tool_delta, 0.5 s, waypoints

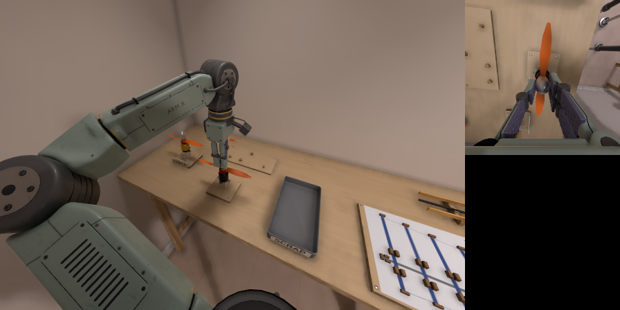R -32 320 394, 0 100 0, -35 0 -94, 23. Base. Head 18 37. Camera 463, 0 61 80, 100 0 0

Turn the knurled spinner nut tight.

R501500500500500537495 B500500500
